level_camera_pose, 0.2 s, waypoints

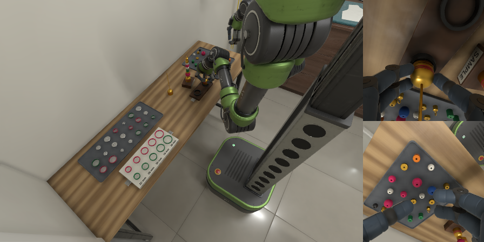R 244 649 1008, -17 98 -3, 20 0 -98, 24, tips 0 -21 129, 12 20 131, -12 20 131. L 82 756 808, 7 96 27, -97 0 24, 25, tips 0 21 145, 12 -21 146, -12 -21 146. Base. Camera 1629, -7 82 56, 100 8 0
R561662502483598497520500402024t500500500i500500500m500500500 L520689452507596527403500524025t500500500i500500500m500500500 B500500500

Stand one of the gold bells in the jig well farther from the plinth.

R561662502483598497520501402024 L520692452507596526403500524027t500502500i500498500m500498500 B500499500
